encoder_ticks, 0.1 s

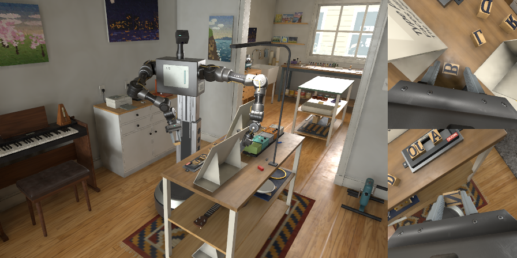R joints 78 -9 -120 100 -43 -39 -47, 387 127 100, 27 40 -88, 83 -57 0, 41. L joints 58 87 -115 91 -23 23 -158, 264 563 55, 13 -43 -90, -96 -29 0, 58. Torso joints 881. Base. Camera 1928 890 893, -86 -35 -38, -38 92 1
2931,1944,682,3191,1562,1607,1513,41,2703,3043,738,3083,1782,2306,245,58,881,0,0,2048

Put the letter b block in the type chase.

2931,1944,682,3191,1562,1607,1513,31,2675,3019,726,3057,1829,2309,252,58,881,0,0,2048
